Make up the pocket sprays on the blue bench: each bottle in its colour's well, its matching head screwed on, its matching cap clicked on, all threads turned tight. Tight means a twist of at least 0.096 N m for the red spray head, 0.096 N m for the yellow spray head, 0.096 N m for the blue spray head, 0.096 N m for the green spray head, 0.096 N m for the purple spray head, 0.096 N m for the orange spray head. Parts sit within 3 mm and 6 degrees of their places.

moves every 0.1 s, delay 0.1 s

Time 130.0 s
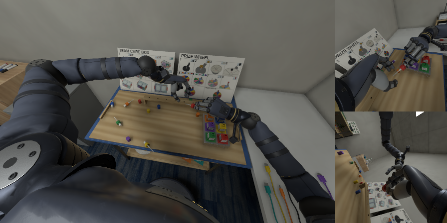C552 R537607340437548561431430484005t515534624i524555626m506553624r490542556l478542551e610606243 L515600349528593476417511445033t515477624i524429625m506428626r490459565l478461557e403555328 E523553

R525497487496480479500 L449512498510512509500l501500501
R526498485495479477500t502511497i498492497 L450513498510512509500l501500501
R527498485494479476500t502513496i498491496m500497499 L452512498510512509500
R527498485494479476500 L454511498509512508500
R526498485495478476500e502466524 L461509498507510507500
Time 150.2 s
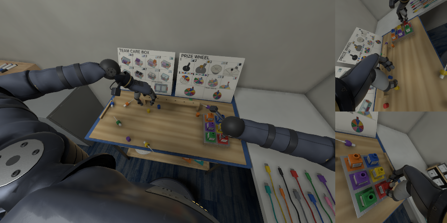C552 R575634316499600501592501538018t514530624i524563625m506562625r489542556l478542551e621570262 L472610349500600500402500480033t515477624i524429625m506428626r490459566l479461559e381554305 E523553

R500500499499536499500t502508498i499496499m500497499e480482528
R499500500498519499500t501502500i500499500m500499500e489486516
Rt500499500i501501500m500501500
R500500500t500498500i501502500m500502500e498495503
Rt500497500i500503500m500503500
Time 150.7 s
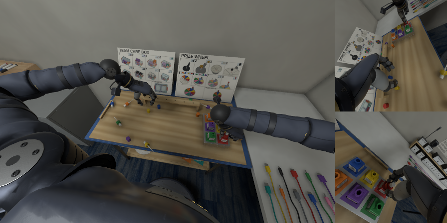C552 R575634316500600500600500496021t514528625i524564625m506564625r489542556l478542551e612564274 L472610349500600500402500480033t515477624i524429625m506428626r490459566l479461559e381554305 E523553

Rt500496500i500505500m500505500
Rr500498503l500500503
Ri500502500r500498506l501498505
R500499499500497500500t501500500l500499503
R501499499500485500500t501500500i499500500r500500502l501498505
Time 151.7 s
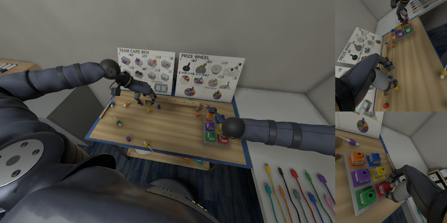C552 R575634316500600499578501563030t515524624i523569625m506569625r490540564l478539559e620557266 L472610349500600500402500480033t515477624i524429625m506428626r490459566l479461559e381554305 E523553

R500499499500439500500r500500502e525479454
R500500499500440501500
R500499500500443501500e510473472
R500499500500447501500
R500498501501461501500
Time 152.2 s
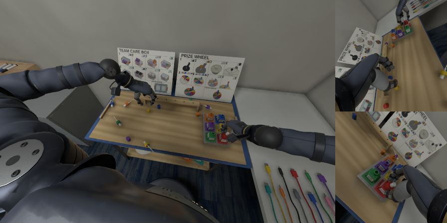C552 R575634316501600499481501598030t515524624i523569625m506569625r490540566l478539560e630545246 L472609349500600500402500480033t515477624i524429625m506428626r490459566l479461559e380555305 E523553

R501498502501477501500
R501499501500486501500
R501500500500489501500e493488508
R501500500500489500500e499498501
R501500500500489500500e500501501
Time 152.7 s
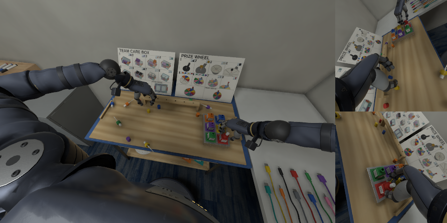C552 R575634316500600500445500584030t515524624i523569625m506569625r490540566l478539560e626531251 L472610349500600500402500480033t515477624i524429625m506428626r490459566l479461559e381554305 E523553

R501500501500489500500e502504499
R500500500500488500500e506513494
R499500500500488500500
R499500500500488500500
R500500500500485500500e510532488
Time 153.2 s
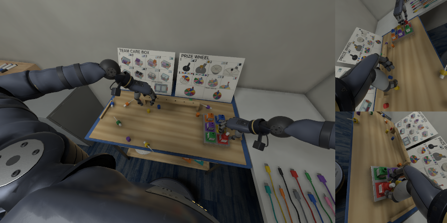C552 R575634316500600500429500571030t515524624i523569625m506569625r490540566l478539560e628537248 L472610349500600500402500480033t515477624i524429625m506428626r490459566l479461559e381554305 E523553

R500500499500476500500e509542488
R501500499500468500500e505542496
R501500499500463501500 Le499499501
R500499501500454501500
R499500501500445500500
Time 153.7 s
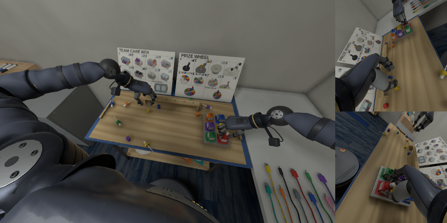C552 R575633316500600500403500525030t515524624i523569625m506569625r490540566l478539560e631554246 L472609349500600500402500480033t515477624i524429625m506428626r490459566l479461559e380554305 E523553

R499501500500440500500e476510545
R499500500500440500500
R500500501500449499500e473500540
R500500500500461499500t500504500i500496500m500497500
R501500500500477499500t500505500i500495500m500496500
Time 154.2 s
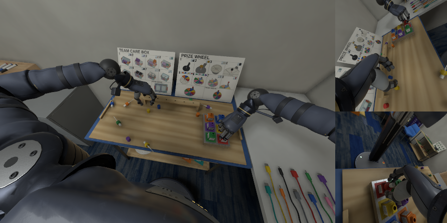C552 R575633316499600500426500432030t515524624i523569625m506569625r490540566l478539560e619559266 L472610349500600500402500480033t515477624i524429625m506428626r490459566l479461559e381554305 E523553

Rt500505500i500495500m500496500
Rt500504500i500496500m500495500
R500500500500502499500t501509498i500496499m500497499r500500499l501500499
R500501500500513499500t502519494i499491497m500493497r500500497l501500497
R500501500500526500500t503524491i498489496m500492496e513499484 L499500500
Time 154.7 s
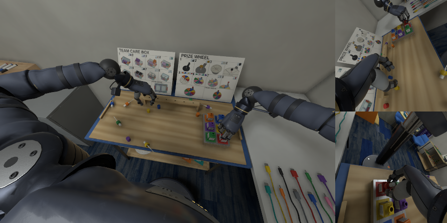C552 R575633316500600500434500425019t515530625i524564626m506563625r490540565l479539559e616559270 L472609349500600500402500480033t515477624i524429625m506428626r490459566l479461559e381554305 E523553

R501501499500541500500t503520493m500493497r500500497l501500497
R501501499500553500500i498488497m500491497r500500497l501500498e527496459 L501500499
R500501499500560500500i498487496l501500498
R500500499500560500500m500492497r500500497l500500498e523490456
R500500499501553501500t503518494i498489496l500500498
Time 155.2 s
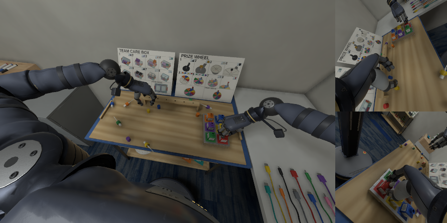C552 R575634316501600499400501502017t514531624i524564625m506563625r490540561l479539555e627558255 L472610349500600500402500480033t515477624i524429625m506428626r490459566l479461559e381554305 E523553

R500500499501544500500t503517495i498490497m499493497r500501497l500500498
R500501500501539500500t504516495i499491497m499494497l500501498e505475487 Le500501500
R499501500501533500500m500494498r500501498
R499500500500527500500r500501498l500501499
R499500499500522500500r500501499l500501499e497484503
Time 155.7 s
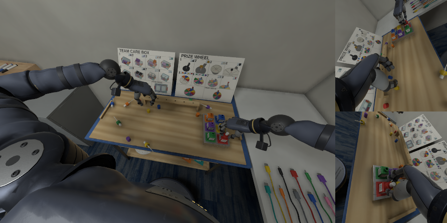C552 R575634316501600500428500569017t514531624i524563625m506563624r490541557l478540552e632547244 L472610349500600500402500480033t515477624i524429625m506428626r490459566l479461559e381554305 E523553

R499500499500521500500i498492498r500501499
R500501499500521501500t504515496r500502499l500501499 L500499500
R500501500500522500500
R500501500500529500500
R500501500500536500500t504514496m499495498
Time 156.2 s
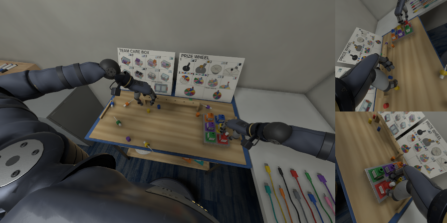C552 R575634316500600500460500592018t515531624i524563625m507563625r490543556l478542551e632547241 L472609349500600500402500480033t515477624i524429625m506428626r490459566l479461559e381554305 E523553

R501501501500541500500
R500501501500549499500t504513496e491523523
R500501501500557499500i498492498
R500501501500561499500e478523546
R501501500499562500500
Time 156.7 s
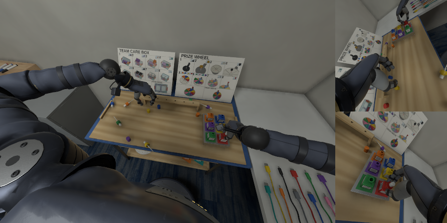C552 R575634316499600500544500590018t515530624i524564626m506563624r490543556l478542551e630561248 L472610349500600500402500480033t515477624i524429625m506428626r490459566l479461559e381554305 E523553

R500501500499562499500t504515496i499491497e468522547
R500501500499560499500e467513544
R499501499499551499500e472498537
R500500499498539499500t503512497i499493498m500496499e478487529
R500500499498523499500t501504499i499497499m500499499e487486518
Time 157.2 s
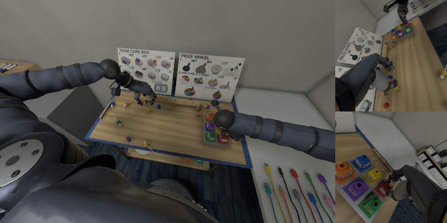C552 R575634316500600501600500509017t515531624i524563625m506563624r490543556l478542551e616568269 L472610349500600500402500480033t515477624i524429625m506428626r490459566l479461559e381554305 E523553

R500500500t500499500i500501500m500501500e494489509
Rt500498500i500502500m500502500e498492504
Rt500497500i500503500m500503500
R500500499t500496500i500504500m500504500
Rm500503500
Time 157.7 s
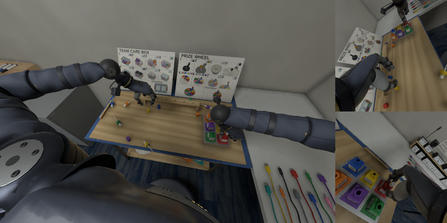C552 R575634316500600500600500496024t515527624i524566625m506566624r490543556l478542551e612563274 L472609349500600500402500480033t515477624i524429625m506428626r490459566l479461559e381554305 E523553

Rr500498504l500499503
R500500500500499500500m500501501r500499504
R500500500500488500500i499501500r500498507l501498506
R500500500500474500500m501501500l501499503
R501499500500458501500r499500503l500500503
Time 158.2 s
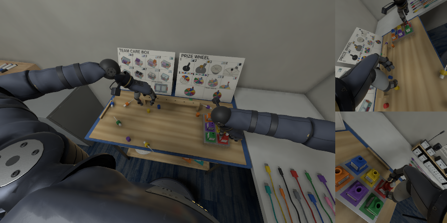C552 R575634316500600500600500508029t515525624i524569626m506569625r490541562l478540556e613563273 L472610349500600500402500480033t515477624i524429625m506428626r490459566l479461559e381554305 E523553

R501499500500446501500m500501500r500500502l500500502e525478472
R501499499500441500500r500500502
R500499499500439500500e528480457
R499500499500439501500r500500502l500500501e527479453
R500499499501439501500
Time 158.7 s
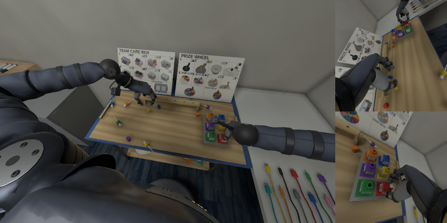C552 R575634316501600499547501588030t515525624i523570626m506569625r490541565l478540558e625553258 L472610349500600500402500480033t515477624i524429625m506428626r490459566l479461559e381554305 E523553

R500499499501443501500e513476467
R500500500500446501500
R500499501500457501500l501499501e492460506
R501497503501474501500
R501498502501485501500
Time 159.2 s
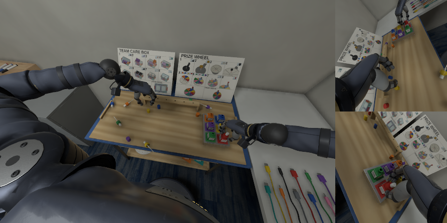C552 R575634316501600499458501591030t515525624i523570626m506569625r490541566l479539559e629538247 L472610349500600500402500480033t515477624i524429625m506428626r490459566l479461559e381554305 E523553

R501500500500489501500e493488508
R501500499499489500500e497496504
R501500499500489500500e499499501
R500500501500489500500e501503500
R500500501500489500500e505509495
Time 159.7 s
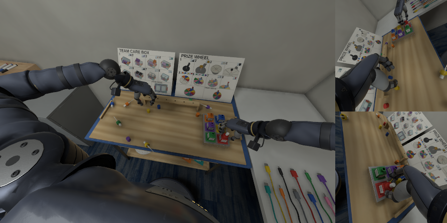C552 R575634316500600500439500580030t515525624i523570626m506569625r490541566l479539560e626532251 L472610349500600500402500480033t515477624i524429625m506428626r490459566l479461559e381554305 E523553

R499500500500488500500
R499500500500488500500
R500500499500487500500
R501500500500479500500
R501500500500470500500
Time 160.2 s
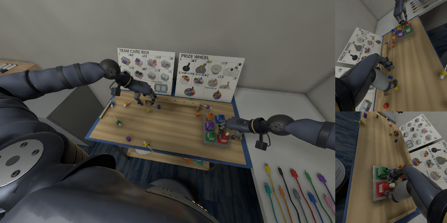C552 R575634316501600500423501563030t515525624i523570626m506569625r490541566l479539560e630542247 L472610349500600500402500480033t515477624i524429625m506428626r490459566l479461559e380554305 E523553

R500499500500464501500
R500499500500457501500e492519520
R500500500500447500500
R499500500500441500500e477511544
R499501500500439500500
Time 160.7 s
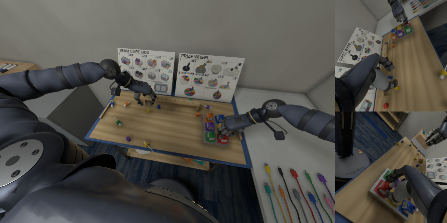C552 R575634316500600500401500489030t515525624i523570626m506569625r490541566l479539560e627555253 L472609349500600500402500480033t515477624i524429625m506428626r490459566l479461559e380554305 E523553

R500500501500446500500e472502541
R500500500500457499500t500501500i500499500m500499500
R501500500500472499500t500505500i500494500m500495500
hold
Rt500505500i500494500m500495500
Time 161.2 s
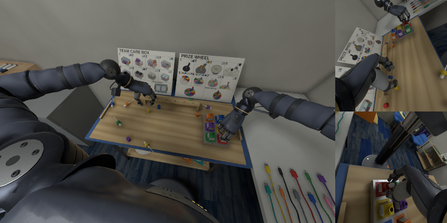C552 R575634316499600500436499423024t515527624i523566626m506567625r490541566l479539560e616557270 L472610349500600500402500480033t515477624i524429625m506428626r490459566l479461559e381554305 E523553

Rt501506499i500496499m500497499r500500499
R500500500500509499500t502518494i499491497m500493497r500500497l500500498
R499501500500521499500t504529488i498486494m500488494l501500497e510497488
R500501499500537500500i498485494r500500497
R501500499500551500500t504525491i498485495m499488495r500500497l501501497e526496464
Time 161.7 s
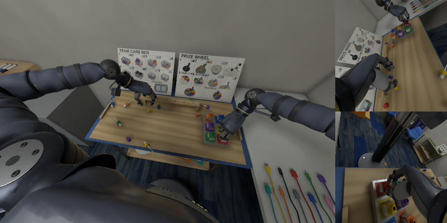C552 R575635316501600500421500438016t515532623i524564625m506563624r490541564l479539558e618557269 L472610349500600500402500480033t515477624i524429625m506428626r490459566l479461559e381554305 E523553

R501500499500559500500t503523491r500500497
R501500499501561500500t504527489i497483495m499487495r500500497l500500498e526489454
R500500499501555500500t505529487i496483494r500500497l500500498
R499500499501545501500l500500498
R500500500501538500500t505527489r500501497l500501498e505478485
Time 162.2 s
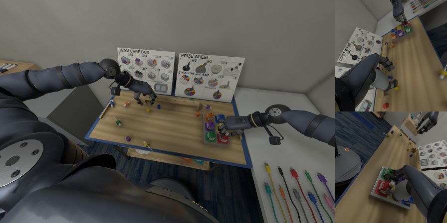C552 R575634316501600499406501534016t514532623i524564625m505562624r490541559l479540554e630552249 L472609349500600500402500480033t515477624i524429625m506428626r490459566l479461559e381554305 E523553

R500500500500533500500t505525490i497484494m501489495l500501498
R500500500500525500500t505524491i498485495m501490496
R500500500500517500500t504523491r499501499l500501499e492472510
R500500500500514500500t503515495i498490497m500494498r499501499l500501499e489471514
R500500499500513500500t503514496m500495498e491476510
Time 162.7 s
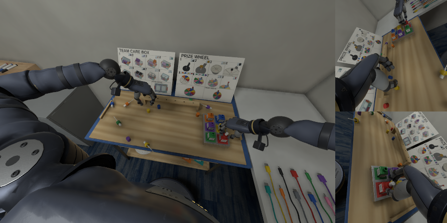C552 R575634316500600500432500573016t515532624i525564625m506562624r490542557l478541551e629540247 L472609349500600500402500480033t515477624i524429625m506428626r490459566l479461559e381554305 E523553

R499500499500513500500r500501499
R499500499500513500500t503516495
R500500500500514500500t503518495m500494498
R502500500500514500500t504522493i498488496m500492497
R500500500500517500500t503521493
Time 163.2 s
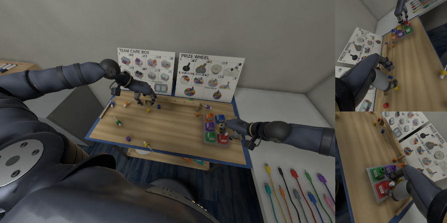C552 R575634316500600500451500587017t515531624i524564625m506562624r490543556l478542551e630540246 L472609349500600500402500480033t515477624i524429625m506428626r490459566l479461559e381554305 E523553

R499501500500528500500t503519493m500493497
R500500501500539500500t503520493e503531498
R501500501500547500500t504523491i498486495m499491496
R500500501500554499500t504526490i498485495m499490496e489523529
R499500500500559499500
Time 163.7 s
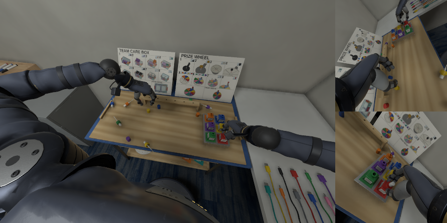C552 R575634316499600499513501599016t515531624i524564625m506562624r490543556l478542551e632554243 L472609349500600500402500480033t515477624i524429625m506428626r490459566l479461559e381554305 E523553

R499500500500561499500e474520549
R499500500500562499500t507524491e469515551
R499500500499562499500e467516546
R499500499499556499500t512521493i497488496m500490496e471513536
R500500499499546500500t515520493i497490496m500491496e476498529
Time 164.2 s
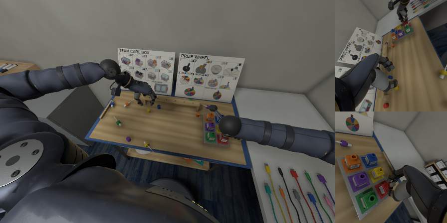C552 R575635316499600501595500533014t506533623i525560625m506563625r490543556l478542551e619565265 L472610349500600500402500480033t515477624i524429625m506428626r490459566l479461559e381554305 E523553

R500500499499532500500t519518494i497492497e483490521
Rt520517494m500491496
R500500499499505500500t519517494i497492497
Rt517518494i497489496m500493497
R499500501t516519494i497488496
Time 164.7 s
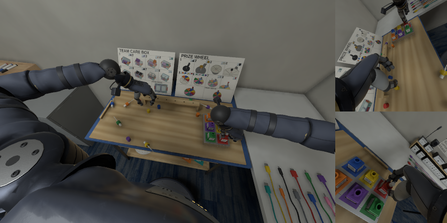C552 R575635316500600500600500496015t510532623i525562625m506561624r490543556l478542551e612564274 L472610349500600500402500480033t515477624i524429625m506428626r490459566l479461559e381554305 E523553

R499500501500500500500t509511498i498493498m500496499 L495503500500498500500t500503500i500497500m500498499
Rt501501500i500499500m500499500 L485507499500495500500
Rt500498500i500501500m500501500 L474512498500492500500m500498500
Rt501497500i500503500m500503500 L465516498500489500500
Rt502496500i500504500m500504500 L458519497500487501500
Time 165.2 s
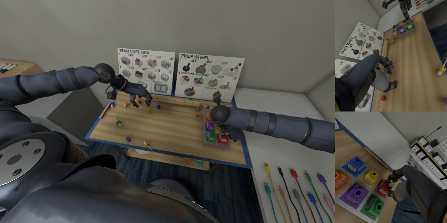C552 R575635316500600500600500496018t508530623i525564625m506562624r490543556l478542551e612564274 L464613348500600500404500471039t514480624i524426625m506426625r490459566l479461559e377554300 E523553

R500500499500501500500t503494500i500506500m500506500r500499502l500499501 L453522496500485501500
R501495499t504495501i499505500r500499504l500499504e500492501 L451523496500484500500e486496460
R501484499500499500500t504496501i499503500m500504501l500499503e502482501 L450523497500484500500
R501476499500496500500t503498501r500499506l501499505 L450522497501485500500
R503473497499492500500l500500503 L451522496500485500500
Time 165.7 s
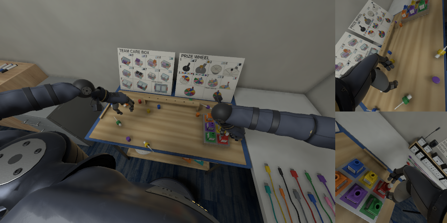C552 R575630316500600501600500496031t513524624i524570625m506569625r490542560l478540554e612560274 L439625347500600500416500446039t514480624i524426625m506426625r490459566l479461559e370551280 E523553

R506476494500485500500t501500500r500499505l500500503 L458521497500487500500
R510484492500477500500t501500500r500500502 L470521498500490501500
R514491490500471500500r500500502l500500502e524483470 L483518499500494501500
R515493489500468500500e525483464 L493514499
R514493488500467500500l501500501e524487459 L499510500
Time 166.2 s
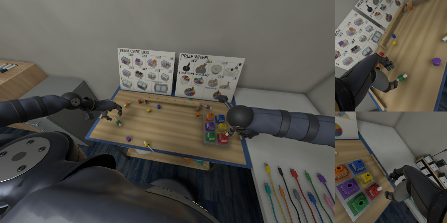C552 R580621312500600500594500534032t515523624i524570625m506570625r490541565l478540558e620551265 L422636345500600500427500431039t514480624i524426625m506426625r490459566l479461559e368549271 E523553

R513493488500467500500l501499501e522490455 L499505500
R513492489500468500500e522491450 L499501500
R513492489500468500500e519495446
R514493488500468500500e515497443 L501500500
R514494488500468500500
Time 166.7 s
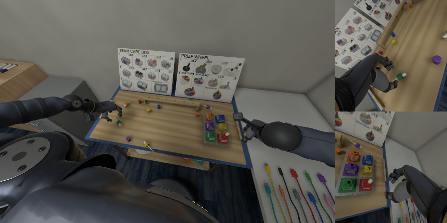C552 R587617306500600500558500581032t515523624i524570625m506570625r490541566l479539560e632546240 L422638345500600500427500431039t514480624i524426625m506426625r490459566l479461559e368549272 E523553

R514493489500468500500
R514493488500468501500
R514493489500467501500
R513493489500467500500
R514493489500468500500
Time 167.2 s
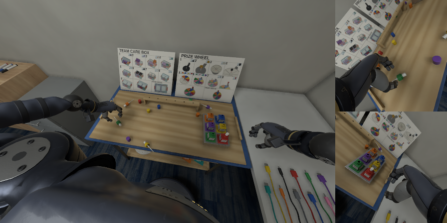C552 R594614300500600500503500600032t515523624i524570625m506570625r490541566l479539560e636547211 L422638345500600500427500432039t514480624i524426625m506426625r490459566l479461559e368549272 E523553

R514493490500469500500
R512494491500472500500
R510495492500476500500
R507496494500481500500
R504497496500488500500
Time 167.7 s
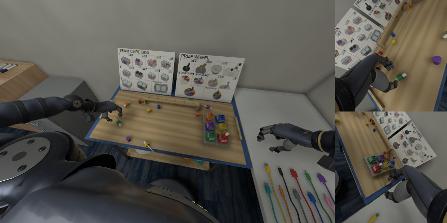C552 R600610295500600500455500589032t515523624i524570625m506570625r490541566l479539560e634549199 L422638345500600500427500432039t514480624i524426625m506426625r490459566l479461559e368549272 E523553

R502499498500493500500
R501500499
hold
hold
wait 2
L500510500
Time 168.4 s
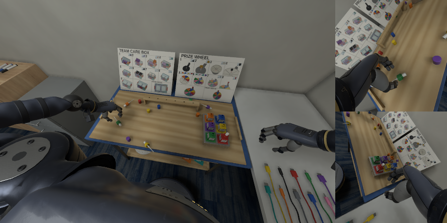C552 R601610294500600500447500585032t515523624i524570625m506570625r490541566l479539560e634550199 L422638345500600500427500432039t514480624i524426625m506426625r490459566l479461559e368549272 E523553

L500520500
R500500500 L500526500
L500525500
L500519499
L499512499t501496500i500503500m500504500
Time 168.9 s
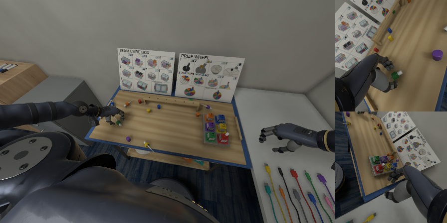C552 R601610294500600500447500585032t515523624i524570625m506570625r490541566l479539560e634550199 L422648345500600500427500432039t514480624i524426625m506426625r490459566l479461559e369551278 E523553

L500506499501499500500t501488500i500511500m500512500
L500502500i500511500m500512500
Lt500499500i499500500m500501500
Lt500496499i499500500m500501499r500500499l500500499
Lt501490497i499503499m500504498r500500497l500500497
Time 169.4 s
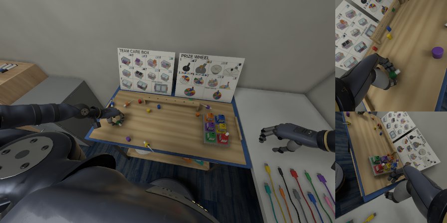C552 R601610294500600500447500585032t515523624i524570625m506570625r490541566l479539560e634550199 L422651345500600501428500431024t515473624i523433625m506434626r490459566l479461559e370551280 E523553

Lt501486496i500508498m500508497
L500500500500501500500r500500497l501500497
Lr500500497l501499498
Ll501499498
Lr500500497l500500498
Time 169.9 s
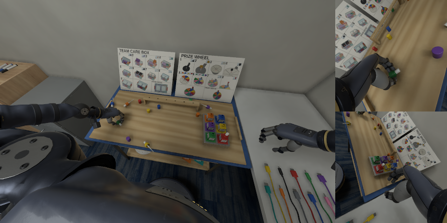C552 R601610294500600500447500585032t515523624i524570625m506570625r490541566l479539560e634550199 L422651345500600501427500432019t516469623i524435625m507435625r490460561l479460555e370551280 E523553

Ll500500498
hold
Lr500499497l500499498
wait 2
L500500499
Lr500499499l500499499
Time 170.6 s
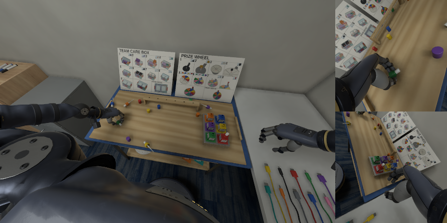C552 R601610294500600500447500585032t515523624i524570625m506570625r490541566l479539560e634550199 L422651345500600501427500432019t516469623i524435625m507435625r490459557l478459551e370551280 E523553

hold
hold
R493495506502493500500t500505500i500495500m500495500 L500488500
R484491513503486501500e503490519 L503477499
R476486521505479501500t500505500i500495500e504484531 L512472499499498496500
R471483526506474501500t501508498i499496499m500496498r500500499l500500499e503485541 L524473500498497492500
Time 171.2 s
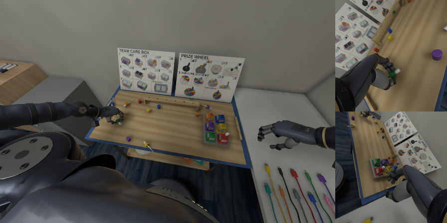C552 R598608297499600502439498579025t515527624i524567625m506566625r490541566l479539560e635548203 L423646345500600501427500431019t516469623i524435625m507435625r490458556l478458551e369550277 E523553

R467481530507471501500t500501500i500499500m500499500r500499500l501500500 L538476501497496487500
R465480531507469501500l500500501 L548480501496495484500
R464479532508468502500m500501501r500500501l500500501 L552482500496494482500
R464479532508468502500m500501500e491495555 L552483499496494482500
R466481530508470502500e488496552 L549484499496494483500
